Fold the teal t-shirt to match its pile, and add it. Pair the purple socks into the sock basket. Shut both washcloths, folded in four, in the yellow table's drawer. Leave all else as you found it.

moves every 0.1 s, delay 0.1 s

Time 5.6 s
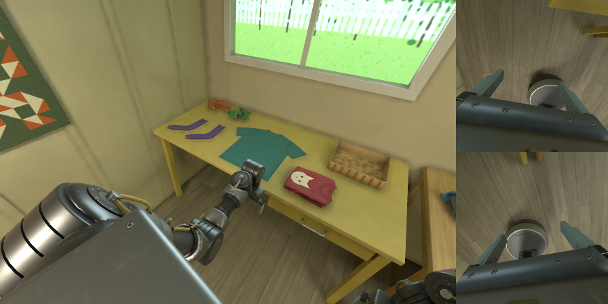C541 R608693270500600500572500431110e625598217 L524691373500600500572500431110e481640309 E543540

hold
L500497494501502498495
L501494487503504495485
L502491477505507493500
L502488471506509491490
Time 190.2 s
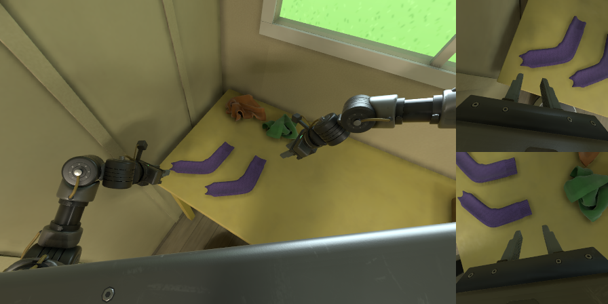C558 R555660344465590524558500582042e627562304 L438665329523585548590500457036e394633249 E494557

R472509511499501499500 L505509510498500501500e495494510
R465511514 L505510513498500501500e493493514
R460512515499501499500 L506512513498500501500e495493514
R459512515500501499500 L507511514498500501500e496493515
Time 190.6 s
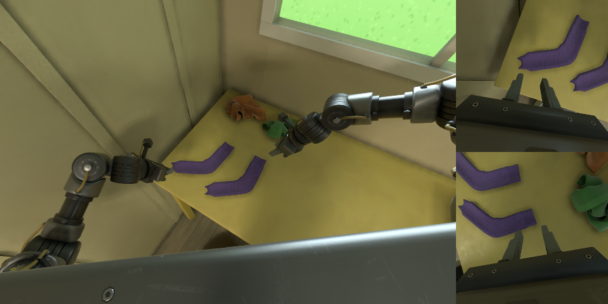C558 R543664349466591524558501581039e617565311 L440669333522586546591500458036e393631252 E494557

R460511515500501498500 L507511513498500501500e502495514
R461512514499501498500 L508511513498500501500
R461512515499501499500 L508511513498500501500
R460512515499502499500 L507511514498500501500
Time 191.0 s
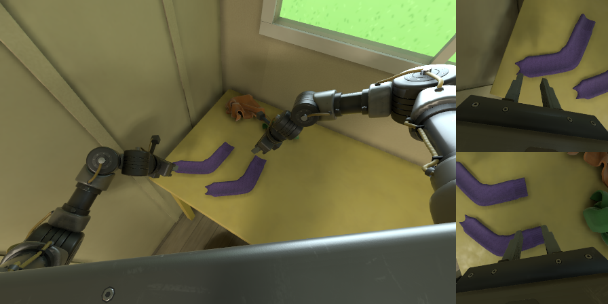C558 R527669355468592523559500580039e601570320 L444674338520588543591500458036e394629258 E494557

R461513515 L507511513498500501500
R461513514500501498497e453510509 L507511513497500501500
R462514514499502498500e450510507 L506512512497500502500
R463515514499502498500e449511504 L506512512496500502500
